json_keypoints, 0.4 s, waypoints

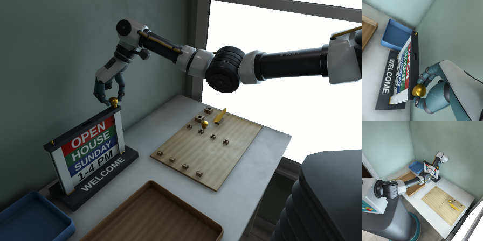R 573 -524 259, 0 0 -100, 89 45 0, 26, tips 15 25 124, 24 66 126, 6 67 126, -10 40 66, -22 39 60. Base. Camera 438 218 698, -11 -81 -58, -99 11 3
{"arm": {"points": [573.2, -524.3, 378.5, 552.3, -534.3, 258.5, 593.8, -513.3, 258.5], "thumb": [14.7, 25.0, 124.2], "index": [23.7, 66.0, 125.7], "middle": [6.4, 66.9, 125.5], "ring": [-9.7, 40.4, 65.8], "little": [-21.7, 38.6, 59.8]}, "base": [0.0, 0.0, 0.000]}

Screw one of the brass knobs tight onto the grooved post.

{"arm": {"points": [572.8, -524.1, 378.4, 559.3, -523.6, 258.5, 584.8, -524.0, 258.3], "thumb": [19.0, 62.3, 108.9], "index": [21.3, 47.5, 118.4], "middle": [5.3, 49.2, 117.0], "ring": [-9.7, 40.4, 63.3], "little": [-20.7, 39.6, 57.8]}, "base": [0.1, 0.1, 0.000]}
